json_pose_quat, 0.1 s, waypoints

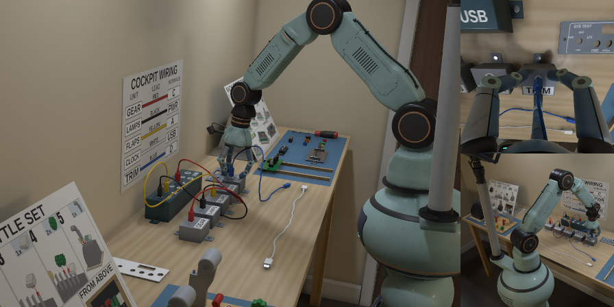R 519 -124 61, 10 4 -99, -50 -86 -9, 42, tips 0 -26 146, 23 14 147, -29 19 148. Base. Camera 95 1558 636, 24 -93 -29, -96 -27 7
{"arm": {"position": [0.519, -0.124, 0.061], "rotation": [0.035, -0.964, 0.261, -0.043], "gripper": 0.042, "thumb": [0.000, -0.026, 0.146], "index": [0.023, 0.014, 0.147], "middle": [-0.029, 0.019, 0.148]}, "base": [0.000, 0.000, 0.000]}

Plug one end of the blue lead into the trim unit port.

{"arm": {"position": [0.517, -0.125, 0.075], "rotation": [0.017, -0.965, 0.262, -0.015], "gripper": 0.030, "thumb": [0.000, -0.021, 0.146], "index": [0.019, 0.011, 0.147], "middle": [-0.021, 0.012, 0.147]}, "base": [-0.001, 0.000, 0.000]}
